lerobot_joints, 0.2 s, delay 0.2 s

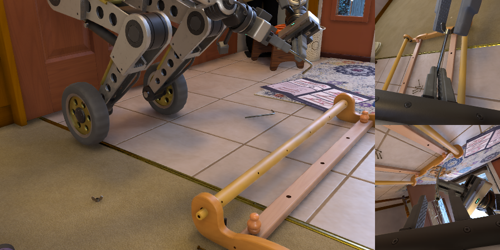R joints 54 20 -100 77 41 -4 27, 455 88 347, 33 79 -52, -88 45 12, 40. L joints 25 44 -60 76 -55 22 -134, 478 158 310, 48 -70 -53, -79 -8 -61, 5. Torso joints 16. Camera 962 -801 535, -64 67 -38, 73 68 -3
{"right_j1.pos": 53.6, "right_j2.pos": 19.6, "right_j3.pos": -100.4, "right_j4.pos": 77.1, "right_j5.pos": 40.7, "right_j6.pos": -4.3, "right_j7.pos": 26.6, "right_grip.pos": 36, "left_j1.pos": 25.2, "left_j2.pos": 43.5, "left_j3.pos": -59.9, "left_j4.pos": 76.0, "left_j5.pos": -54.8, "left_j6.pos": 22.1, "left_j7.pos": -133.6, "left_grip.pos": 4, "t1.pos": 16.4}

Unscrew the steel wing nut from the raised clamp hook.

{"right_j1.pos": 48.1, "right_j2.pos": 20.1, "right_j3.pos": -91.4, "right_j4.pos": 77.3, "right_j5.pos": 63.5, "right_j6.pos": -9.4, "right_j7.pos": 48.7, "right_grip.pos": 36, "left_j1.pos": 14.7, "left_j2.pos": 39.6, "left_j3.pos": -47.2, "left_j4.pos": 76.4, "left_j5.pos": -50.2, "left_j6.pos": 20.4, "left_j7.pos": -147.4, "left_grip.pos": 0, "t1.pos": 16.5}
